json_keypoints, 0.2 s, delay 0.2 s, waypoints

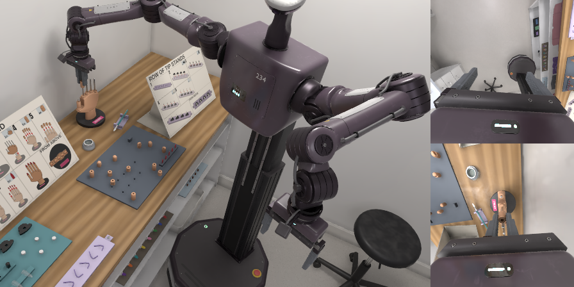R 304 -701 1065, 0 0 -100, 27 -96 0, 16. L 472 411 1325, 0 0 -100, 0 -100 0, 110. Base. Camera 1032 569 2064, -60 -44 -66, -69 71 15
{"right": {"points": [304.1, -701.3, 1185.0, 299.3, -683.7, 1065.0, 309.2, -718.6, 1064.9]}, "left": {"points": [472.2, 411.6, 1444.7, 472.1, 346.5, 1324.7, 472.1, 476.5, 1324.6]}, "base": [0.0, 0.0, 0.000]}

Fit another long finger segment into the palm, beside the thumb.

{"right": {"points": [303.9, -701.6, 1160.9, 301.3, -692.0, 1040.9, 306.9, -711.7, 1041.0]}, "left": {"points": [472.8, 411.3, 1444.5, 472.8, 346.1, 1324.6, 472.7, 476.1, 1324.4]}, "base": [0.1, -0.3, 0.001]}
